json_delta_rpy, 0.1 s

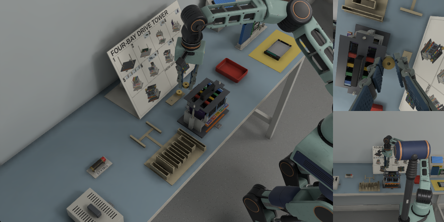R 509 304 191, 0 0 -100, 79 61 0, 23. Base. Camera -147 1064 1212, 45 -46 -76, -68 -73 4

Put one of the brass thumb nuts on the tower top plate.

{"arm": {"position": {"x": -6.6, "y": 1.4, "z": 0.6}, "rotation": {"roll": 0.1, "pitch": 0.0, "yaw": 10.8}, "grip": 0.00}}
